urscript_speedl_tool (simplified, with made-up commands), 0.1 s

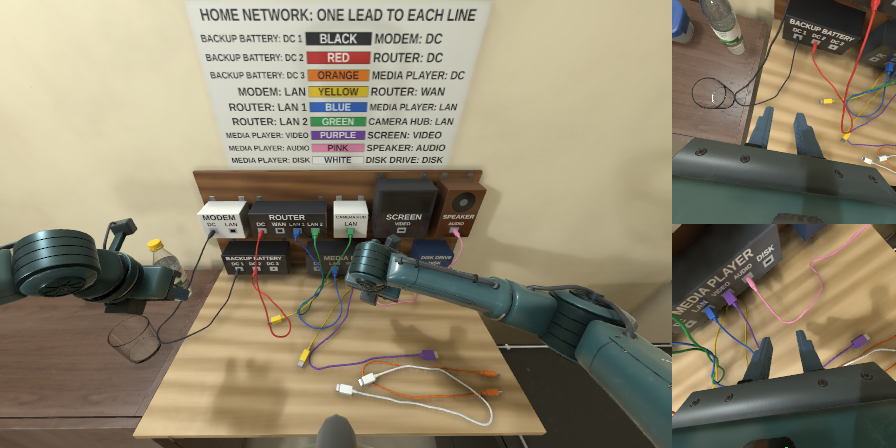R 98 458 380, 19 87 45, 91 0 -40, 34. L -318 370 299, 0 87 49, 100 0 1, 30. Base. Head 0 34. Camera 588, 0 56 83, 100 0 0

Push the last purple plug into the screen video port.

right: speedl(in_tool([-0.021, 0.097, 0.026, -0.30, -0.02, 0.62]), a=5)
right: rq_move(176)
left: speedl(in_tool([0.000, 0.000, 0.000, 0.00, 0.00, 0.00]), a=5)
left: rq_move(186)
set_base([0.000, 0.000, 0.00])
set_head([0.00, 0.00])
